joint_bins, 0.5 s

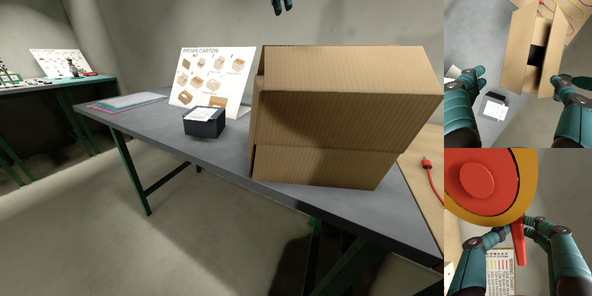R joints 26 79 -3 111 11 -42 65, 601 -470 401, 99 -17 1, 0 5 100, 16, tips 0 -18 145, 12 14 145, -12 15 146. L joints 115 12 -60 19 101 -91 42, 606 -79 338, 6 -39 -92, -99 -13 -1, 110, tips 0 64 145, 12 -62 147, -12 -63 147. Torso joints 476. Base. Head 7 32. Camera 197 10 251, 84 10 -53, 11 -99 0

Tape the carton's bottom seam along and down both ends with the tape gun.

126 129 130 129 128 128 129 3 128 128 128 128 128 128 128 128 128 125 134 128 142 128 129 135 222 128 128 128 128 128 128 128 128 128 128 120 132 119 128 128
